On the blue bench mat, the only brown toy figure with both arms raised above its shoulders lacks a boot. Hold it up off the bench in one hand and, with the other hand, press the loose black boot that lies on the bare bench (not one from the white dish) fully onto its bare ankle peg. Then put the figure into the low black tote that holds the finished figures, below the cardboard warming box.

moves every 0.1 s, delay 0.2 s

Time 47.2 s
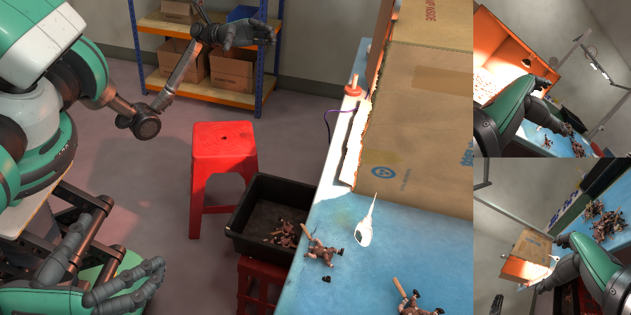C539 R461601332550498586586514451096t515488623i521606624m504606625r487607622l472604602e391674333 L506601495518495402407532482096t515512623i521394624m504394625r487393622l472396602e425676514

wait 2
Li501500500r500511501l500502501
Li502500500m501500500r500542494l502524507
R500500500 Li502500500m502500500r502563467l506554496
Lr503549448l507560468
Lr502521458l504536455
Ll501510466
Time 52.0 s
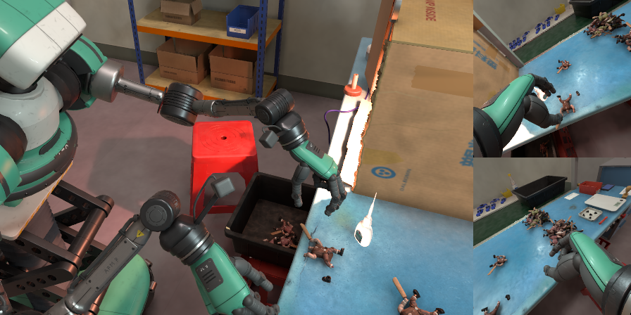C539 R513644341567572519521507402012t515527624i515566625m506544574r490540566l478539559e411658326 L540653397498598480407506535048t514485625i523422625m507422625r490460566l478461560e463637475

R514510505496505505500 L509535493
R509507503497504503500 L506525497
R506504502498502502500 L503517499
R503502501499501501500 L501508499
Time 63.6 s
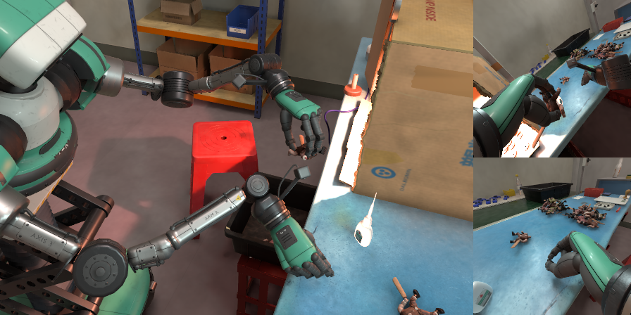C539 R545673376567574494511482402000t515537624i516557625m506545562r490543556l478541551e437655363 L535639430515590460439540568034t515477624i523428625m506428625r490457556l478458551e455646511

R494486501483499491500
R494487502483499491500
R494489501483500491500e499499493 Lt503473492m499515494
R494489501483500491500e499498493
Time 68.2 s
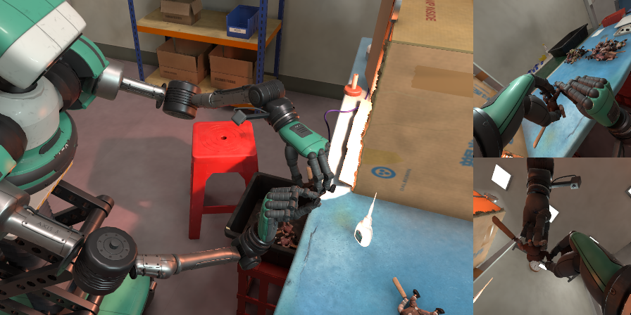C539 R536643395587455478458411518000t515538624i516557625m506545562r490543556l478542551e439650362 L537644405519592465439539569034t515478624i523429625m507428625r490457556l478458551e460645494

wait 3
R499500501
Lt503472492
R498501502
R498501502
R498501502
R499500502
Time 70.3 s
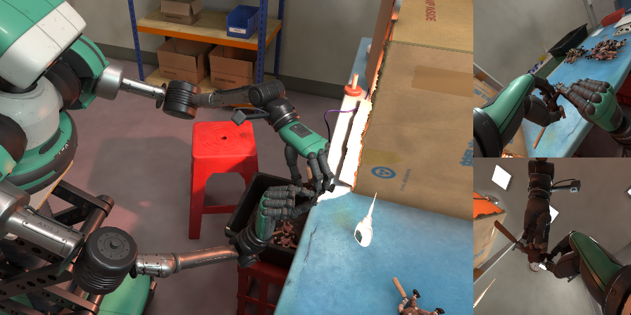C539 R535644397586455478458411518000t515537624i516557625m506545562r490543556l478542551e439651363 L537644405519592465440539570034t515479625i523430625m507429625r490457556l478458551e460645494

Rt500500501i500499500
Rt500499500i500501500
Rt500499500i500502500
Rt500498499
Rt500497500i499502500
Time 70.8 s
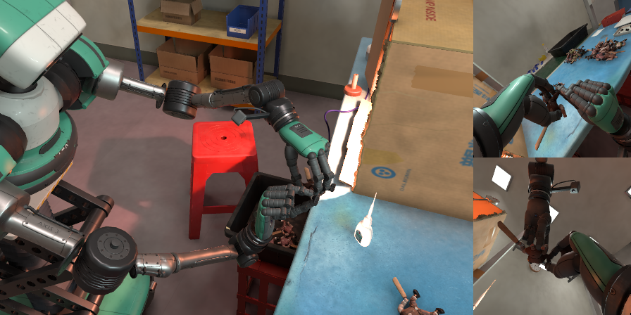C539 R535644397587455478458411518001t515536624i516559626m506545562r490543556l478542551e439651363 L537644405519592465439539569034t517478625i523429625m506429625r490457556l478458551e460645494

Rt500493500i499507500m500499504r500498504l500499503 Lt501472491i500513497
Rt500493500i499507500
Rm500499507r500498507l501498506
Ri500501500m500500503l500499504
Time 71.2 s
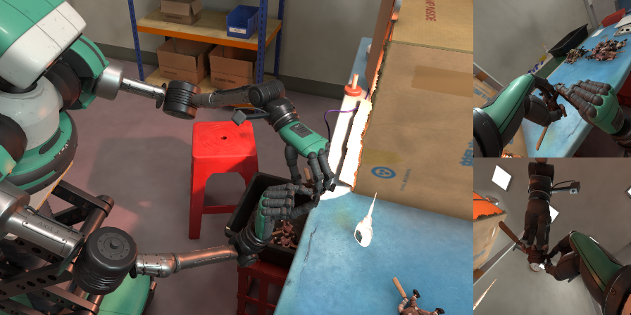C539 R535644397587455478458411518009t515531624i515564625m507544564r490542558l478541552e439651363 L537644405519592465439539569034t517478625i523428625m506429625r490457556l478458551e460645494

Rm500498504r500500504l500500502
Rm500499504r500500502l500500502 Lt500472491m499513496
Rr500500502
hold
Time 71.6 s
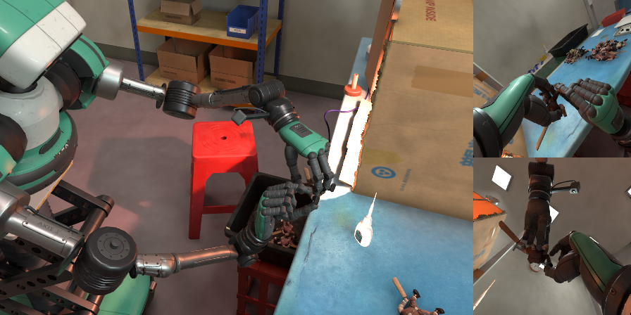C539 R535644397587455478458411518013t515527624i515567625m507543570r490541564l478540557e439651363 L537644405519592465439539569034t517478624i523428625m506429625r490457556l478458551e460645494

Rm500501502l501500501
Rl501500501
R499499499
R498500498
R496500497
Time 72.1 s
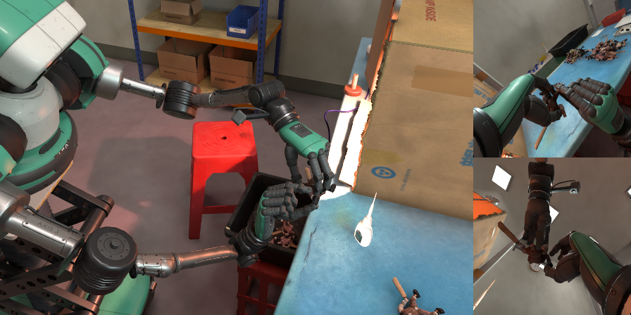C539 R535644397587455478458411518013t515527624i515567625m507543574r490541566l479539559e439651363 L537644405519592465439539569034t516478624i523428625m506429625r490457556l478458551e460645494

R495501497
R494501495500500499500 L499500500499500498500t500472492
R493501492500499499500 L500500500498500495500
R493501491501497501500 L500501500496501492500
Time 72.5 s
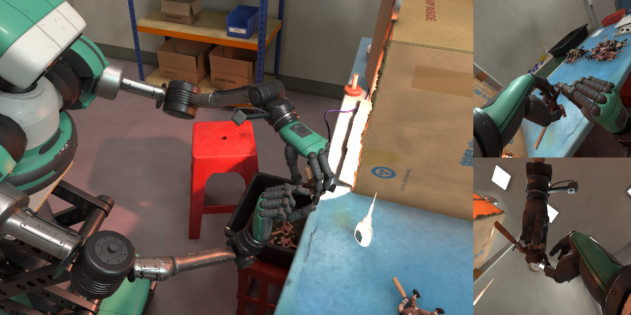C539 R533645396587455478458411518013t515527624i515567625m507543574r490541566l479539559e439651361 L537644405519592465439539569034t516478624i523428625m506429625r490457556l478458551e460645494

R494500489502495504500 L500501500494502490500
R495498488504493507500e494492471 L500502499492502487500
R496496487506492510500e492489467 L500502499491502486500
R496495487507491513500 L500503499491502485500
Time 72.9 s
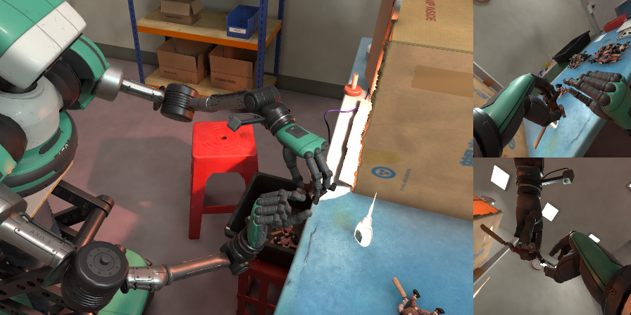C539 R531645392589458482460409514013t515527624i515567625m507543574r490541566l479539559e437651354 L537644404529586459446550567034t515478625i523429625m506429625r490457556l478458551e458649496

R497493487507490515500 L501502499491502485500
R497492488507490515500 L500502499491502485500
R498491488507490515500 L501502499491502485500
R499490489507491515500 L500503499491503485500
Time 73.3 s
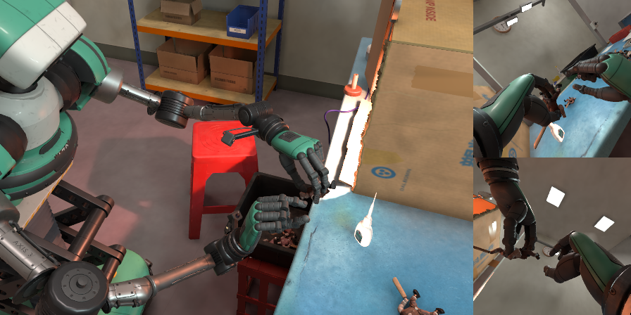C539 R530644387597477491477403501013t515527624i515567625m507543574r490541566l479539559e433647340 L538645403545572447460569561034t515478625i523429625m506429625r490457556l478458551e453656499

R500489491506491515500 L500503498492503485500
R500489494505492514500 L501503499492502486500
R500488495504492514500e488481480 L501503499492502487500
R501487498504492515500 L502503499492502486500
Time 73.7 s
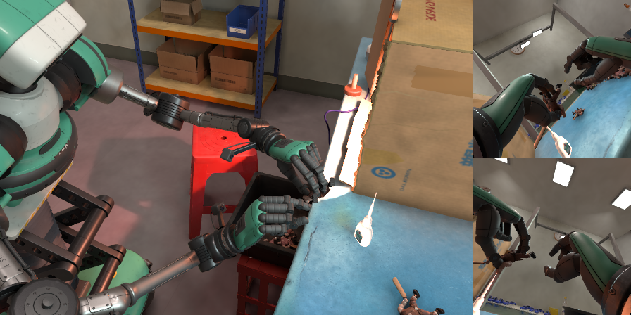C539 R530641383600499502499401490013t515527624i515567625m507543574r490541566l479539559e426641328 L539645402556555438478582553034t515478625i523429625m506429625r490457556l478458551e450660502

R502486500505492516500 L501502499491502485500
R501487502505492517500 L502503500491502484500
R501488504504492517500 L502503500491502484500
R501488505503492517500 L502504499491502484500
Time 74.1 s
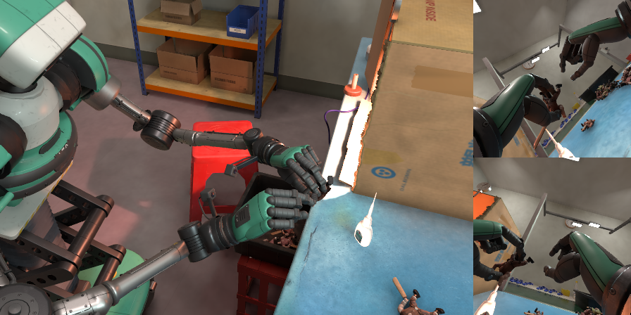C539 R530637383597520514522404484013t515527624i515567625m507543574r490541566l479539559e422634321 L540646402563536431495590542034t515478625i523429625m506429625r490457556l478458551e443670492

R501489506503492518500e495478492 L502504499491501484500
R499490507503493518500e497476493 L502503498491501484500e504494478
R498491507503494517500e498477495 L502502498492502485500
R498494507503495516500e499480497 L503502499493502487500e513488492
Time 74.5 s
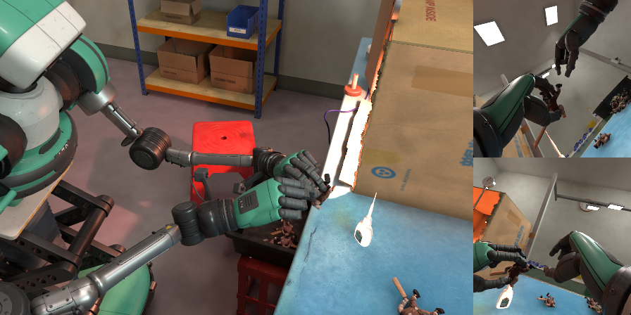C539 R531633386587542526546413483013t515527624i515567625m507543574r490541566l479539559e419627317 L541647401566512426517594530034t515478625i523429625m506429625r490457556l478458551e438674475

R499495505502496513500e499482499 L502502499494501489500e513487495
R499496504501497509500 L501501499496500492500
R498498502501498505500 L500500499498500496500
hold
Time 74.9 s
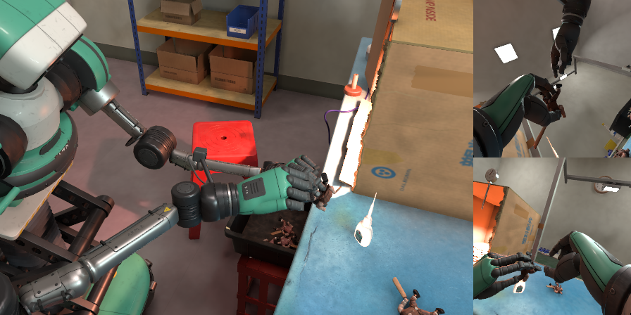C539 R530632388575557533564425484013t515527624i515567625m507543574r490541566l479539559e418618316 L542647401565493424533592520034t515478625i523429625m506429625r490457556l478458551e443669471

R500499500500500501500 L500500500
Le502499503
L500500500500500499500
hold
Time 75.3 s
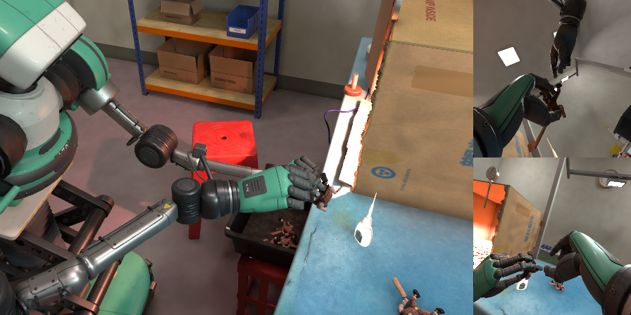C539 R529631389573559534567427485013t515527624i515567625m507543574r490541566l479539559e418617316 L542647400564491424535592519034t515478625i523429625m506429625r490457556l478458551e444668470

Lt502472491i499513497
hold
hold
Rt506502501i500504501m499500502
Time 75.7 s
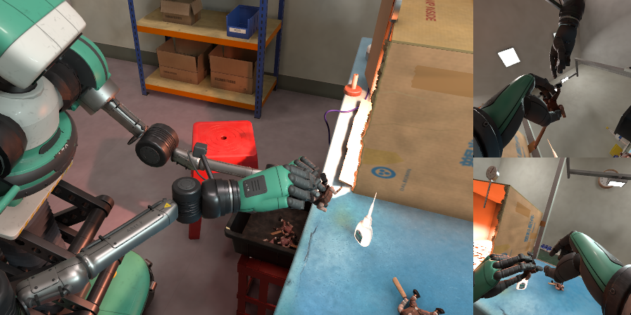C539 R529632389573560534567427485013t515527624i515567625m507543574r490541566l479539559e418616316 L542647400564490424536591519034t515478625i523429625m506429625r490457556l478458551e444667471

Rt531516497i499527499m499502518r500497507l500500502
Rt548535484i504554489m497534548r498509536l499500516
Rt543551467i508560478m496587540r493553553l492524541
Rt515556457i509545475m499603505r493597527l482567534
Rt496542465i508521484m501572478r495591492l480578507
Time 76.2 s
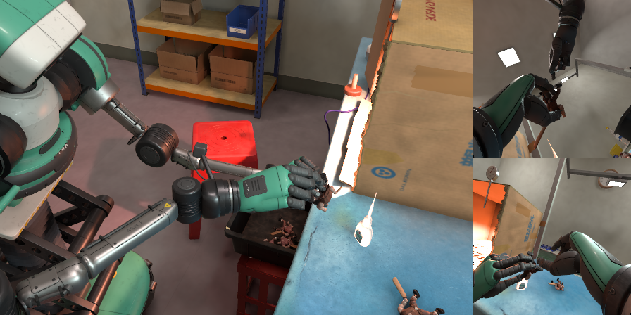C539 R529631389573559534567427485015t547542621i515596624m505548600r490538580l479538565e418616316 L542647400564490424536591519034t515477624i523428625m506428625r490457556l478458551e444667471

Rt490522482i504508493m502518489r500542485l488549490
Rt494508494i500497503m501500500r500510492l497518489
Rt497492507i493474520m500477513r500490507l499502498
Rt492478513i490442528m500428511r502450516l503477512
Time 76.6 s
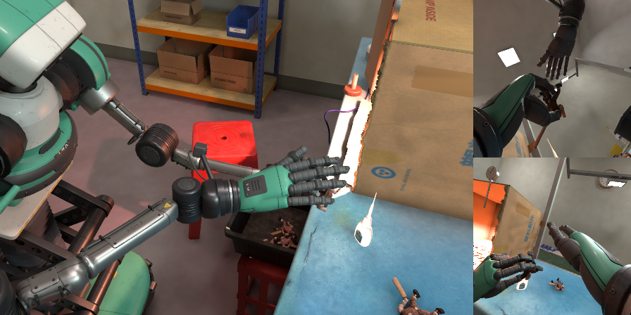C539 R529631389573559534567427485030t563599576i526641600m504649607r483638604l459614593e418616316 L542647400564490424536591519034t515477624i523428625m506428625r490457556l478458551e444667471

Rt480464511i493426519m501405476r506412492l513437505
Rt469457499i499436504m502431455r506422459l517429477
Rt472465493i501465496m502473458r503459449l512452459
Rt483479495i501487497r501491470l508485466
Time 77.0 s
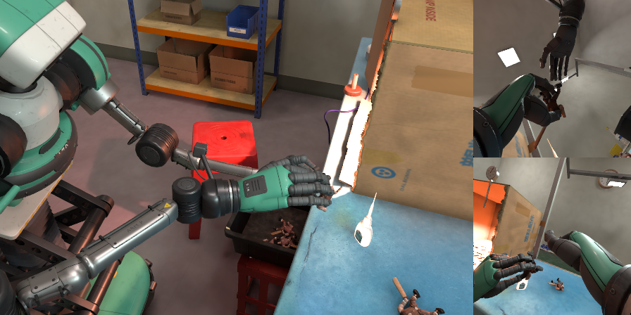C539 R529631389573559534567427485000t550580589i516584629m504571617r487581619l465586604e418616316 L542647400564490424536591519034t515477624i523428625m506428625r490457556l478458551e444667471

Rt493493497i500496499m500498494
Rt497499498m500499498r500500496l501500494
Rt499499497
R500501501t499499498
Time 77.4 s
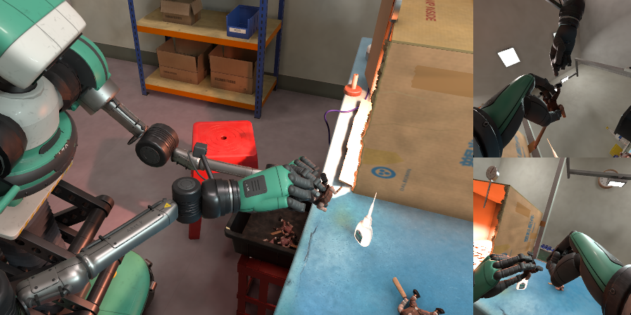C539 R529631389573559534567427485000t524545583i517549625m506544576r490540568l478538562e418616316 L542647400564490424536591519034t515477624i523428625m506428625r490457556l478458551e444667471

R501502502t499499498
R502504503t498500499
R503506503
R503508504
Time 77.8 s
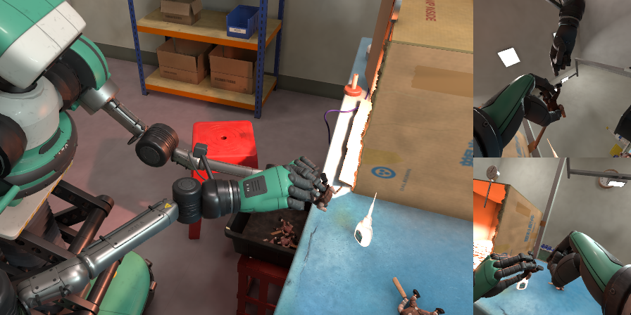C539 R530632389573560534567427485000t522544581i517548625m506543575r490540566l478538559e418617316 L542647400564490424536591519034t515477624i523428625m506428625r490457556l478458551e444667471

R504509505
R504510506
R504509504
R504507503
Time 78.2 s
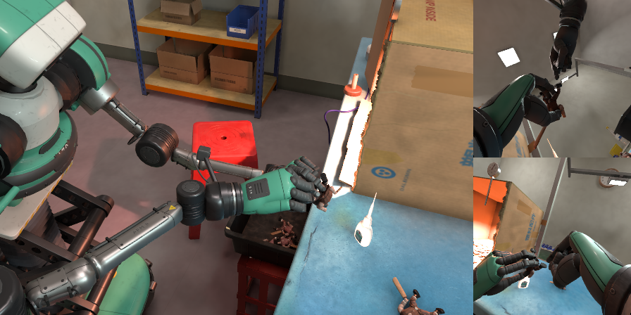C539 R531635391573559534567427485000t521544580i517548625m506543575r490540566l478538559e420618317 L542647400564490424536591519034t515477624i523428625m506428625r490457556l478458551e444667471

R503505502
R503503502
R502503501
R502503502
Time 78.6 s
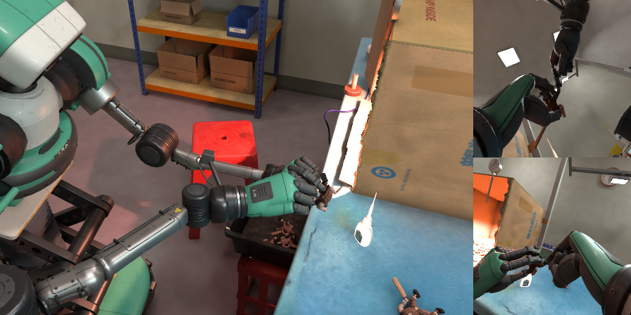C539 R533638392573559534567427485000t521544580i517548625m506543575r490540566l478538559e422620319 L542647400564490424536591519034t515477624i523428625m506428625r490457556l478458551e444667471

R502504502
R503504502 L499498500
R503504502 Lt504471491i499512497m500512496
R502504503i500501500
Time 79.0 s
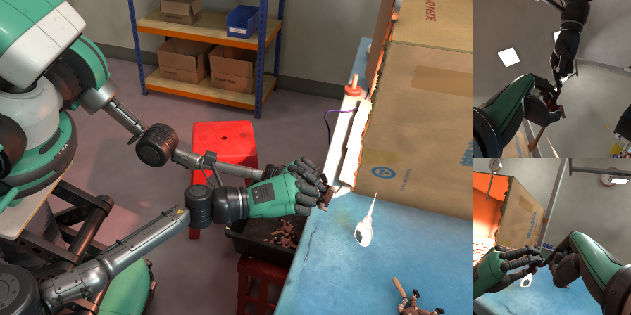C539 R534639393573559534566427485000t521544580i517547624m506543575r490540566l478538559e423621320 L542648401565491424536591519034t514478624i523430625m506429625r490457556l478458551e444667471

R502504503 L498497499499501500500
R502504503i500501500 Lt507470491
hold
R501503502
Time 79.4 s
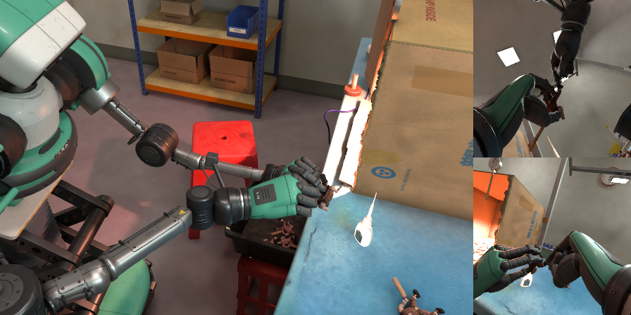C539 R534640393573559534566427484000t521544580i517547624m506543575r490540566l478538559e423622320 L542648401565491424536591519034t512479624i523431625m507429625r490457556l478458551e444667471

R501503501
hold
hold
Lt507471492i499509498
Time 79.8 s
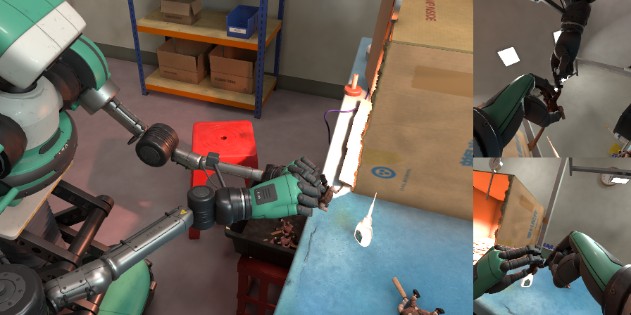C539 R535640393573559534566427485000t521544580i517547624m506543575r490540566l478538559e424622321 L542648401564491424535592519034t513479624i523431625m507430625r490457556l478458551e444667471

R499501501 Lt507474493i499508498m499509497
R498499500 Lt507476494i499507498
R496496499 Lt506477494m499507497
R494493497e496492496 L499497502500501500500t505478495i499506499m499507498
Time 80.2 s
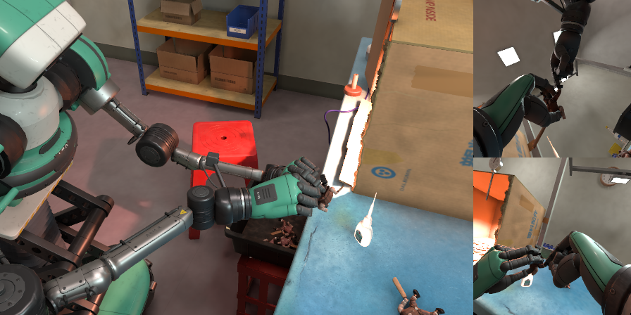C539 R534640393573559534566427485000t521544580i517548624m506543575r490540566l478538559e424622320 L542648401564491424535592519034t515480625i523431625m507430625r490457556l478458551e444667471

R491488495i500498499 L499499506502501501500t504479495m499506498e500503511
R486483490500500501500i500497499 L498502514504502501500t502480495e499506518
R481479486501500502500i500497500 L496505520505503502500i499509498e497508523
R476478479502500505500i500499500 L495505528507504503500t499482496
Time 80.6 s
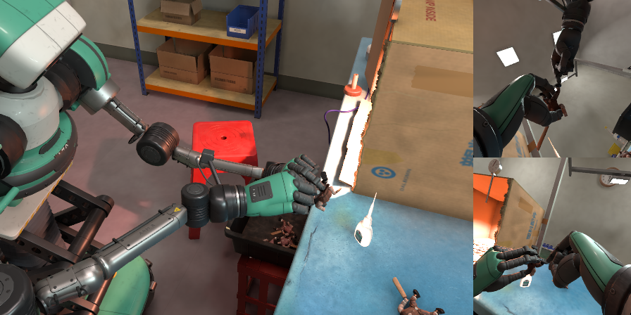C539 R532637392573559534567427485000t521544580i517547624m506543575r490540566l478538559e422620319 L542647402564493423535591520034t519478625i523428625m507429625r490457556l478458551e444667472

R474478473504501509500i500502501 L495506535510505505500
R473481468505501513500i500502501 L494507541512505506500
R473485467506501516500 L493508544512505507500
R473486466506501517500 L493508544513505507500e496495546
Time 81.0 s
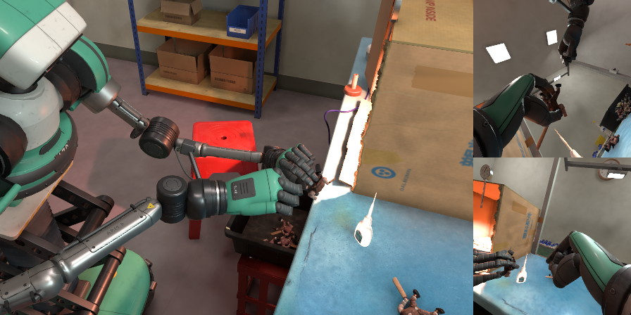C539 R522628382568564536573434481000t521544580i518546624m506543575r490540566l478538559e412614312 L540650414559505419532590529034t517478625i522428625m507429625r490457556l478458551e443670484

R473487466507501517500 L494508544513505508500e497490546
R474487468506501515500 L494507544513504509500
R477489471505500513500 L493508544513503510500t499482496i500508498
R481491477504500510500 L493508543514503510500
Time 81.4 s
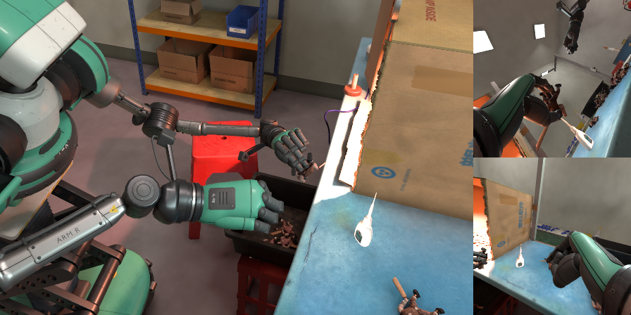C539 R510624369553574541585454474000t521544580i518547624m506543575r490540566l478538559e397608306 L537655432552525419525587543034t517478625i522428625m507429625r490457556l478458551e442669502

R485493482503500507500 L494510543514502510500
R489495488502500505500 L495511542514501511500e495480533
R493497492 L495513542514500511500e495480531
R497499496 L494514541514500512500e494480527
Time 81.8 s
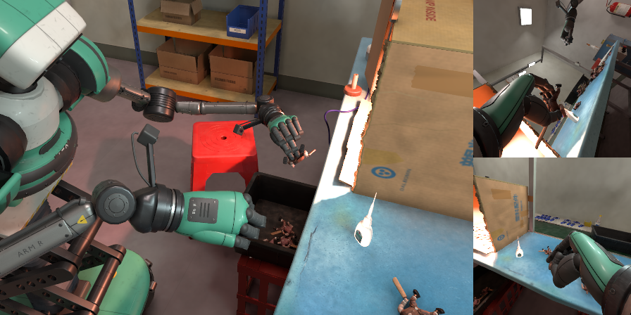C539 R503620360544578545590466472000t521544580i518547624m506543575r490540566l478538559e387608304 L535660451545548424515580559034t516478624i523428625m507429625r490457556l478458551e439664518

L494517539514499512500e494482523
L495519538514498512500e494483520
L495522537514497513500t499483496e495484517
L495523536514496513500
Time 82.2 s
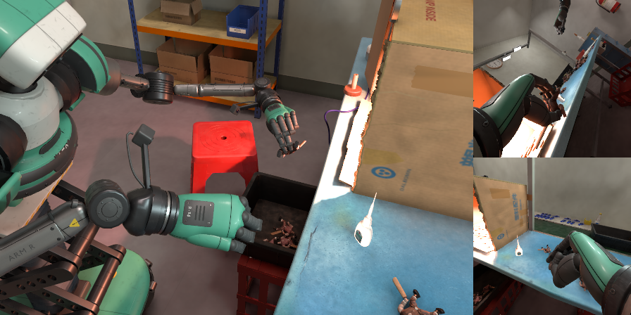C539 R501620358542578545590468472000t521544580i518547624m506543575r490540566l478538559e385608304 L532667468536568436502568573034t516478624i523428625m507429625r490457556l478458551e437656529

L496524535514495513500
L496528533514494513500
L496529531514493512500
L496531530514492512500
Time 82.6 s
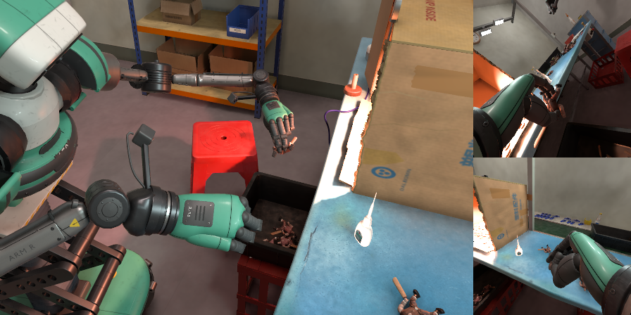C539 R501620358542579545590468472000t521544580i518547624m506543575r490540566l478538559e385608304 L530678483525585453486551585034t515478624i523428625m507428625r490457556l478458551e435650535

L496531529514492512500
L497533528514491512500
L497534526513490512500
L497534523513490511500
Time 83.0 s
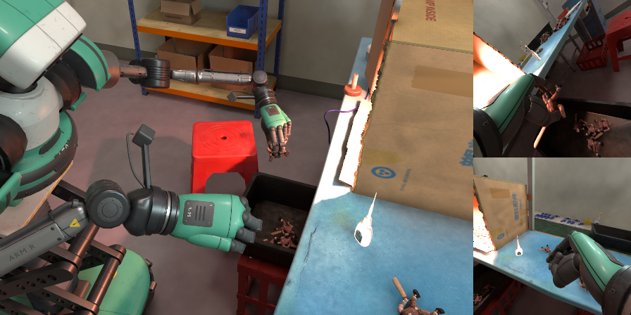C539 R501620358542579545590468472000t521544580i518547624m506543575r490540566l478538559e385608304 L528691496514595473469530590034t515478624i523428625m507428625r490457556l478458551e435647538

L498531521512491509500e503496500
L498525517510492507500
L499519514508493506500
L499513510506495504500
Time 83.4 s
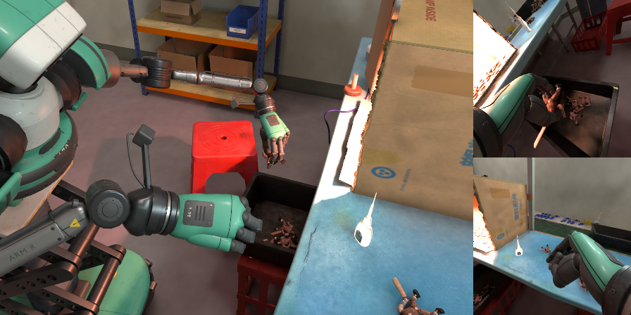C539 R501620358542579545590468472000t521544580i518547624m506543575r490540566l478538559e385608304 L527705506502600491454509588034t515478624i523428625m507428625r490457556l478458551e435646537

L499508506503497502500
hold
L500501501501500500500t502483496i500508498m499508498
hold
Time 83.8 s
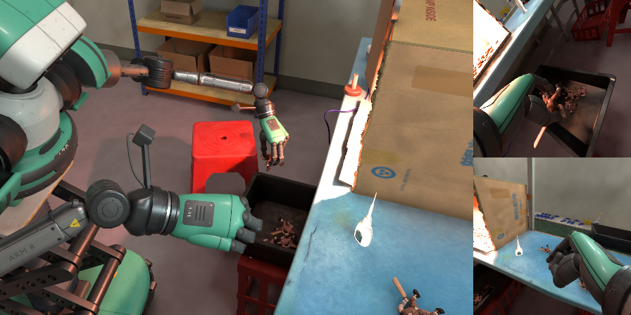C539 R502620358542579545590468472000t521544580i518547624m506543575r490540566l478538559e385609304 L526710510497600498448501586034t515478624i523428625m507428625r490457556l478458551e436646537

hold
R500500500 L499500499
R501506500500500501500e503508500 L499506499500500501500e499511498
R501516500e506523498 L499515500e499525498
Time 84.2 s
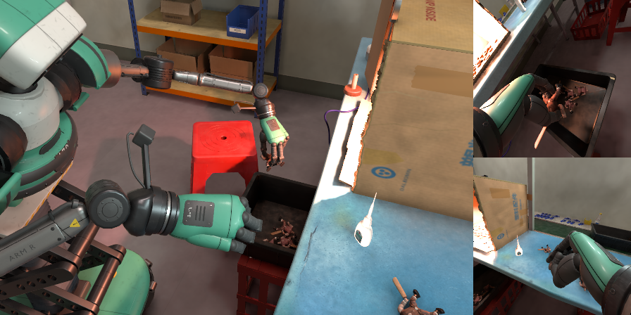C539 R501620358542579545590468472000t521544580i518547624m506543575r490540566l478538559e385609304 L526710510497600499449500586034t515478624i523428625m507428625r490457556l478458551e436646537

R502526500500500501500e508538497 L499526500e499537499
R503530499500500501500e507543497 L500530501e499541500
R502529499e506540497 L500529501500500501500e499539500
R500525500e505537497 L500525500e500536501
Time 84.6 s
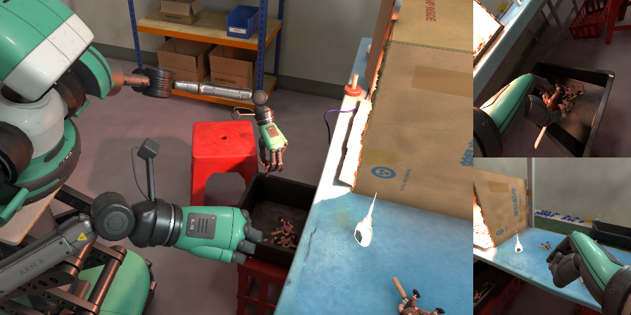C539 R502628358541579545591469472000t521544580i518547624m506543575r490540566l478538559e387617303 L526718510496600499448499586034t515478624i523428625m507428625r490457556l478458551e436654536

R499520501e505534498 L500520500e499533504
R499520500e506534498 L500520500e499533504
R499519500e506534498 L500519500e499532505
R499519500e506535498 L500519500500500499500e499533504
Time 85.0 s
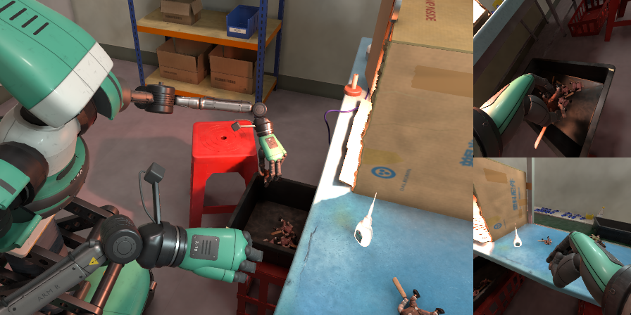C539 R502639358541579545591469472000t521544580i518547624m506543575r490540566l478538559e390632302 L526729510495600498448499586034t515478624i523428625m507428625r490457556l478458551e436670537

R498514501500500499500e507533498 L501513501e499531505
R497506501e508529498 L501506501500500499500e499526504
R497498500500500499500e505517499 L501498500500500499500e500515501
Re502506500
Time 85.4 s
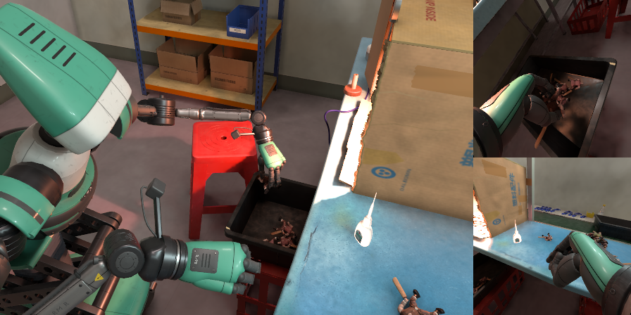C539 R502646358541579545591469471000t521544580i518547624m506543575r490540566l478538559e392646301 L526736510496600498448499586034t515478624i523428625m507428625r490457556l478458551e435683538

R498497501 L499497500
hold
hold
L500504500
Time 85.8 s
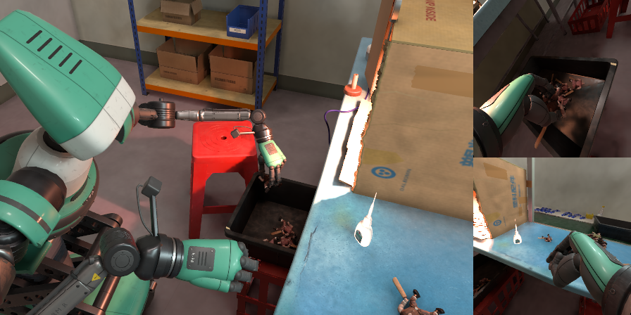C539 R501644358542579545590468472000t521544580i518547624m506543575r490540566l478538559e394651301 L526734510497600498448500586034t515478624i523428625m507428625r490457556l478458551e435686539

L500506500
L499513500
L500519500
L500526500
